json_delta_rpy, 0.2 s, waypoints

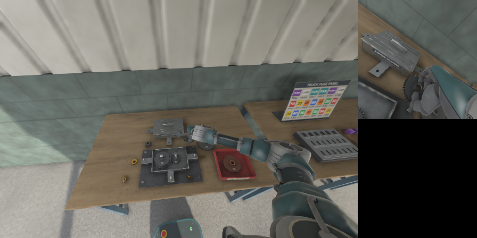R 568 -143 902, 3 7 -100, 100 -6 2, 14, tips 17 28 107, 17 68 108, 6 44 63, -10 41 57, -22 42 51. Base. Head -8 47. Camera 133 -16 1568, 67 -9 -73, -14 -99 0

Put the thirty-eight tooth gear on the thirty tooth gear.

{"arm": {"position": {"x": -38.4, "y": 36.8, "z": 16.0}, "rotation": {"roll": 0.1, "pitch": 0.4, "yaw": 0.2}, "grip": 0.00, "thumb": {"thumb_x": 2.6, "thumb_y": 24.0, "thumb_z": -13.4}, "index": {"index_x": 5.0, "index_y": -23.0, "index_z": -13.5}, "middle": {"middle_x": 0.0, "middle_y": 0.4, "middle_z": -0.4}, "ring": {"ring_x": -0.6, "ring_y": 0.5, "ring_z": -0.4}, "little": {"little_x": 0.5, "little_y": -0.6, "little_z": 0.5}}, "base": {"forward": 0.1, "left": 0.0, "turn_left": 0.0}}
